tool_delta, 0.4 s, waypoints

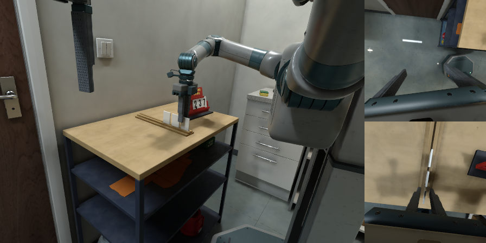R 26 301 892, 0 100 0, 61 0 79, 29. L -183 64 271, 0 100 0, 38 0 92, 128. Base. Camera 369, 2 33 94, 100 -7 0

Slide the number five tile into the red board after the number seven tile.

R500500502500500500500 L500500500500500500500 B500500500
